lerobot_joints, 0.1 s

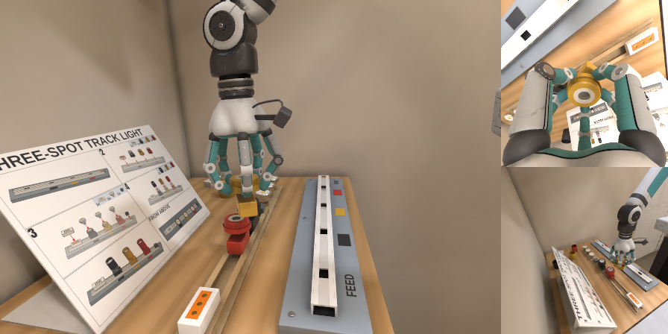R joints -10 28 112 0 40 -6, 546 87 168, 0 0 -100, 96 27 0, 50, tips 0 -33 146, 31 -10 145, 20 26 146, -19 28 146, -32 -11 146. Torso joints 760. Base. Camera 314 497 318, 45 -86 -25, -89 -45 -8
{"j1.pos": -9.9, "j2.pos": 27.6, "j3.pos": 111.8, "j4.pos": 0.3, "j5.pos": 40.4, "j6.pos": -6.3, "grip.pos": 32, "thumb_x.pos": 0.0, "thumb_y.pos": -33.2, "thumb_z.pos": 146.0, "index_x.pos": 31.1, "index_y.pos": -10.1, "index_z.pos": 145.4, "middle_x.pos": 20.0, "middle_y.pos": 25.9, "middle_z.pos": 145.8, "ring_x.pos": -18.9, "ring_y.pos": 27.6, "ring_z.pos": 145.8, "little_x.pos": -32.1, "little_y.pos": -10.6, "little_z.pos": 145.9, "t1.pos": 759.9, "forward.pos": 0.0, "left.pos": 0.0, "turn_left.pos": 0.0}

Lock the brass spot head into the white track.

{"j1.pos": -6.9, "j2.pos": 25.4, "j3.pos": 114.2, "j4.pos": -0.4, "j5.pos": 40.4, "j6.pos": -17.8, "grip.pos": 23, "thumb_x.pos": 0.0, "thumb_y.pos": -11.1, "thumb_z.pos": 135.0, "index_x.pos": 3.4, "index_y.pos": -1.3, "index_z.pos": 130.6, "middle_x.pos": 0.9, "middle_y.pos": 2.1, "middle_z.pos": 130.0, "ring_x.pos": -1.3, "ring_y.pos": 2.5, "ring_z.pos": 130.0, "little_x.pos": -2.9, "little_y.pos": -0.7, "little_z.pos": 128.9, "t1.pos": 759.9, "forward.pos": 0.0, "left.pos": 0.0, "turn_left.pos": 0.0}
